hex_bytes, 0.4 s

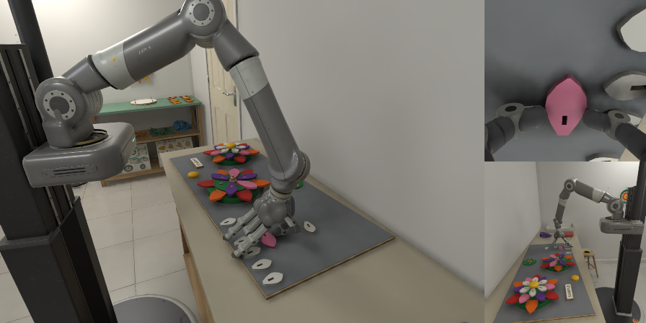R 56 543 679, -18 96 22, -90 -7 -43, 37, tips 0 -31 158, 30 115 165, 0 29 160, -30 119 162. Base. Camera 563, -1 39 92, 100 3 0

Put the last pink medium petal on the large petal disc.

7A880C7688117FC836DBE8008008008007F380B8008008008007DD816800800800
